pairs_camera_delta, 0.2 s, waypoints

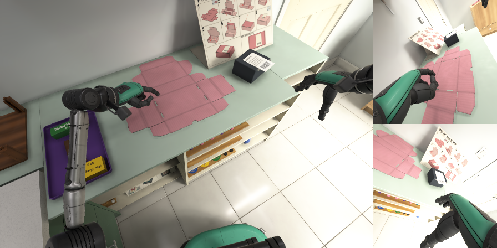R 386 -70 541, 3 56 83, -21 -81 55, 96, tips 15 -12 123, 21 106 124, 4 106 125, -13 107 122, -28 104 102. L -144 -58 598, 19 41 89, -47 83 -29, 0, tips 32 -78 94, 29 -110 121, 6 -40 64, -10 -37 59, -22 -38 54. Base. Camera 1464, -3 -56 -83

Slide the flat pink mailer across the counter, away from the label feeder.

R: position x=+0 y=+0 z=+0 | L: position x=-24 y=+12 z=+55 rotation rx=+8.5 ry=+3.6 rz=+3.1 thumb thumb_x=+0 thumb_y=+0 thumb_z=+0 index index_x=+0 index_y=+0 index_z=+0 middle middle_x=+0 middle_y=+0 middle_z=+0 ring ring_x=+0 ring_y=+0 ring_z=+0 little little_x=+0 little_y=+0 little_z=+0 | base forward=+0 left=+0 turn_left=+0.0
